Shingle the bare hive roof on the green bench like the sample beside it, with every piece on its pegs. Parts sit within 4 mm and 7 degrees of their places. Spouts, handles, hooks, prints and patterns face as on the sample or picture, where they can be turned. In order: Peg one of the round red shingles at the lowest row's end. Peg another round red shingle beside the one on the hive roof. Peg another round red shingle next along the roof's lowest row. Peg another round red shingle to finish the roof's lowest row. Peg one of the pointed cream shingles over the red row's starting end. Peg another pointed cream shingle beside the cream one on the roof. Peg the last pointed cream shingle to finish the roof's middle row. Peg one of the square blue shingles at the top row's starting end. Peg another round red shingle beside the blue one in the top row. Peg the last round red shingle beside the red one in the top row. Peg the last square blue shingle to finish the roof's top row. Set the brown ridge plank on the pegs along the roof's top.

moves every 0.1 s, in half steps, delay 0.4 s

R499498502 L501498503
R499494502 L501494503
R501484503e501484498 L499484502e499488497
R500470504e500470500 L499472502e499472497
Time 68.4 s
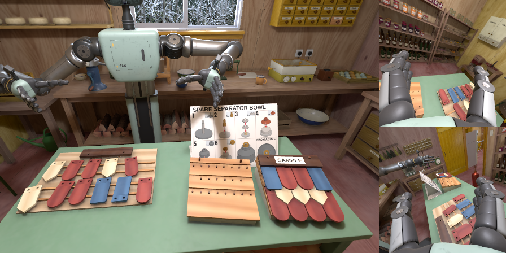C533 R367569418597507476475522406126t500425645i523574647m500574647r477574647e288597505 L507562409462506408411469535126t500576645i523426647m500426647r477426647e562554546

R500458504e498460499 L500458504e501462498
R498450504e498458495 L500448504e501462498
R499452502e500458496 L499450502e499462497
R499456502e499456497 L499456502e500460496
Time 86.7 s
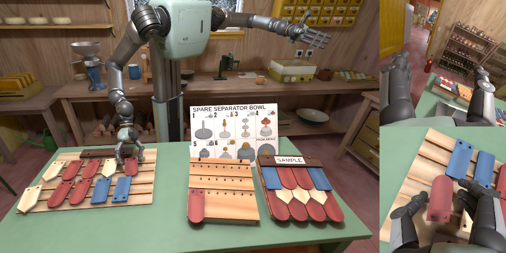C533 R432648412514580441414480452061t500459645i523539646m500539646r477539647e390573525 L635528484520506402407469479126t500576645i523426647m500426647r477426647e604521629

R497502501t500506500i500495500m500495500r500495500
Rt500506499i500498500m500497500r500497500
Rt500519495i500492499m500492499r500490498
Rt500530490i500486497m500487497r500483496
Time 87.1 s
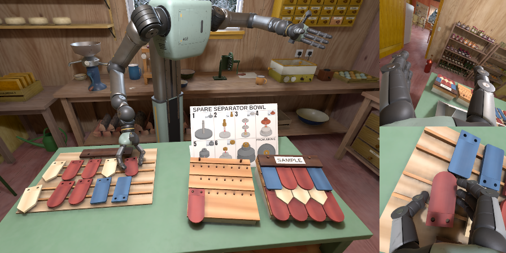C533 R432654412514580441414480453056t500462645i523536646m500536647r477536647e393576525 L635528484520506402407469479126t500576645i523426647m500426647r477426647e604521629

R497498501t500527490m500488497r500481496
R497484501t500522493i500491498m500490498
R501468498t500512497i500499500m500498500r500479497
R513446488t500506499i500504501m500504501r500481497
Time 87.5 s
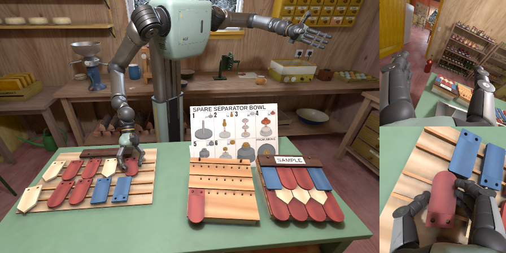C533 R432655412514580441414480453048t500465645i523532646m500531647r477535647e393576525 L635528484520506402407469479126t500576645i523426647m500426647r477426647e604521629

R530430477501502498500t500503500i500506502m500508502r500483498e485498472
R553430462500504500500t500502500i500506502m500509502r500485498e495516453
R570442450500506500500t500501500i500505501r500487498e514538437
R578456443498508499500t500501500i500504501m500501501e534550430
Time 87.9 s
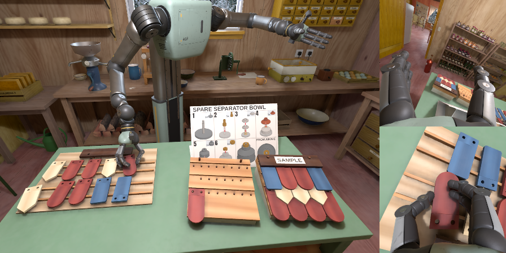C533 R432651412514580441414480453028t500474643i523518644m500520644r477541647e392575525 L635528484520506402407469479126t500576645i523426647m500426647r477426647e604521629

R582468441498510499500t500501500r500490499e543554425
R584474440496512500500m500499500e546548418
R587480439496512500500t500504499r500491499e538536407
R588486442496512498500e528520391
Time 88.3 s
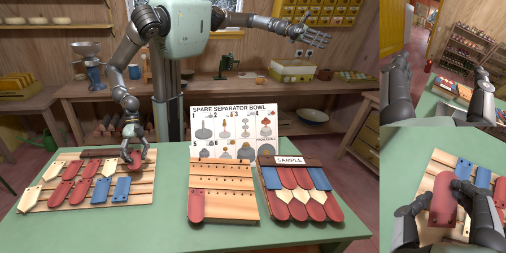C533 R441639406513580441413480454039t500470645i523524646m500527646r477538647e392579516 L635528484520506402407469479126t500576645i523426647m500426647r477426647e604521629

R589488440496512498500t500505499r500491499e526506374
R589492440497512501500t500506499m500499500r500489499e532496366
R587496439497512501500i500499500e546492371
R589500440496512498500r500491499
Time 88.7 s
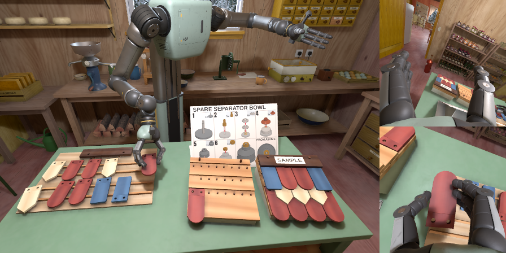C533 R462631391507578438409479463043t500467645i523527646m500528647r477536647e401589498 L635528484520506402407469479126t500576645i523426647m500426647r477426647e604521629

R588502442496512498500
R591504441497512501500i500501500
R588508442497510501500t500505499m500501500r500492499
R588512442496508498500
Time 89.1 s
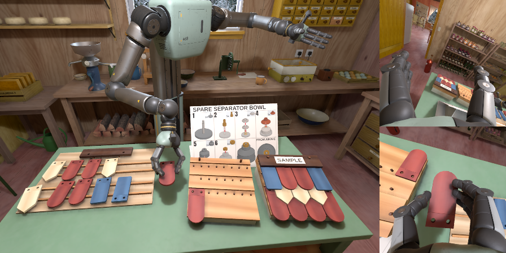C533 R479630379502577436407478471042t500467645i523527646m500527646r477535647e408589470 L635528484520506402407469479126t500576645i523426647m500426647r477426647e603521629

R588516442496508498500
R581524447
R570530455498502499500t500506499m500499500r500491498e595486472
R548532471i500499500r500490498e569488483
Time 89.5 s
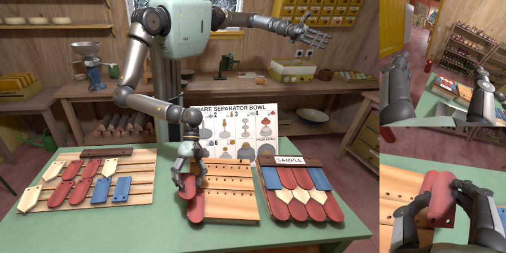C533 R498631365495575434404477482042t500467645i523527646m500527646r477535647e427587450 L635528484520507402407469479126t500576645i523426647m500426647r477426647e603521629

R522528487t500507499e541494494
R505518498r500491499e518500500
Rt500506499
hold
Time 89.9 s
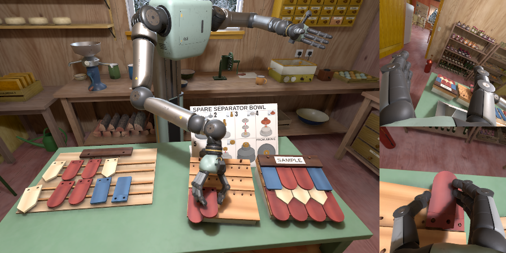C533 R517637351491574433403477488042t500467645i523527646m500527646r477535647e449584441 L635528484520507402407469479126t500576645i523426647m500426647r477426647e603521629

Rt500505499i500501500m500501500r500492499
hold
Rt500504499
hold
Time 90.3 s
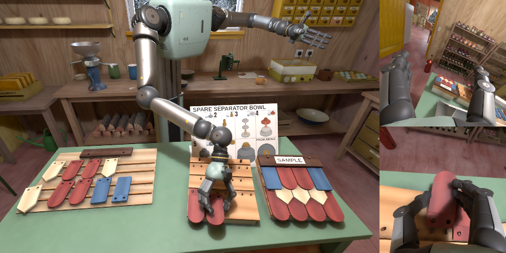C533 R521641349491574433403477488042t500467645i523527646m500527646r477535647e453583440 L635528484520506402407469479126t500576645i523426647m500426647r477426647e603520630

Rt500506499r500490498
Rt500508499i500499500m500499500r500489498
Rt500509498i500498499m500498499
Rr500489498
Rt500508499r500490499
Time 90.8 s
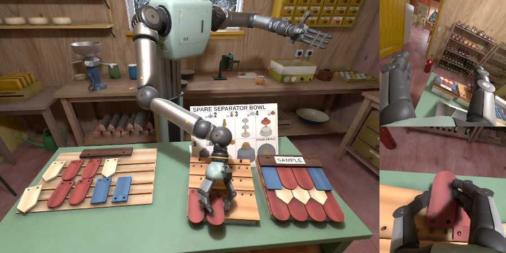C533 R521641349492574433403478487043t500467645i523527646m500527646r477535647e453583440 L635528484520506402407469479126t500576645i523426647m500426647r477426647e603521630

Rt500507499
Ri500501500m500501500
R497498510504500502500t500506499r500490498
R497496519507500504500
R498496526507500504500t500505499
R500500527t500506499
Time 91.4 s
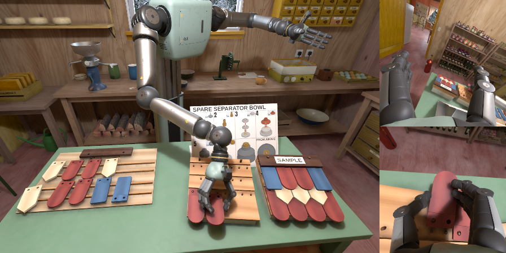C533 R521641349492574433403478487040t500467645i523526646m500526646r477536647e453584440 L635528484520506402407469479126t500576645i523426647m500426647r477426647e603521630

R499504520502498501500r500489498
R498508508t500508499i500499500m500499500r500488498
R498510504
R498508504
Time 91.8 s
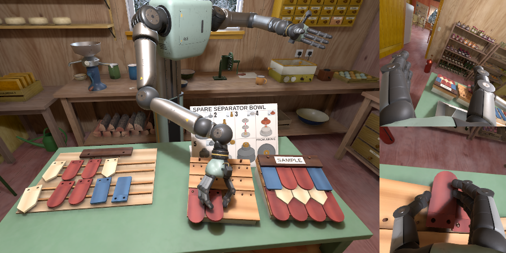C533 R521640353490576436404476486041t500467645i523526646m500526646r477535647e453584441 L635528484520506402407469479126t500576645i523426647m500426647r477426647e603521630

R497504501r500490499
Rt500506499i500501501m500501501
Rr500491499
R497498501t500505499
